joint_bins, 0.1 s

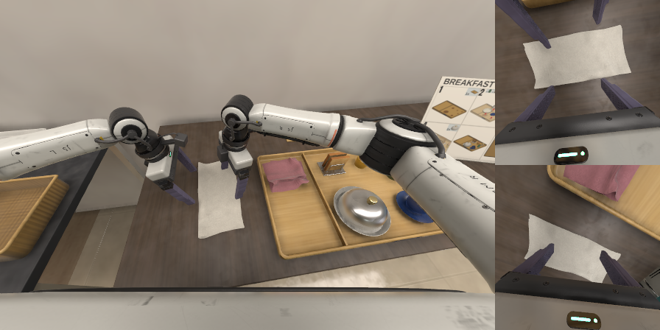R joints 76 7 -86 80 -100 83 136, 453 55 890, -3 13 -99, -90 -43 -3, 116. L joints 74 55 -85 109 -96 73 -28, 438 189 888, 5 -23 -97, -99 -15 -1, 116. Torso joints 398. Base. Head 0 52. Camera 145 0 1360, 62 0 -78, 0 -100 0

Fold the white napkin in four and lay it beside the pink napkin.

126 127 128 126 127 127 133 232 127 126 127 128 125 127 131 232 128 128 128 128 128 128
